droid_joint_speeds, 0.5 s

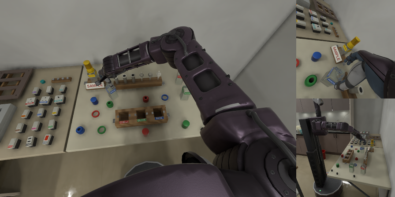R joints 88 12 -119 75 -122 37 -117, 592 41 135, 0 0 -100, 91 42 0, 62, tips 13 2 104, 20 76 105, 5 76 105, -8 34 56, -18 33 50. Torso joints 771. Base. Head -19 58. Camera 117 -23 658, 51 -17 -84, -32 -95 0

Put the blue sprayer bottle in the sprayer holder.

[-0.19, -0.06, -0.03, -0.18, -0.14, -0.10, 0.04, 0.48, 0.000, 0.013, 0.000, 0.000, -0.016, 0.000, 0.000, -0.016, 0.000, 0.000, 0.000, 0.000, 0.000, 0.000, 0.000, 0.000, 0.000, 0.000, 0.000, 0.00, 0.00]
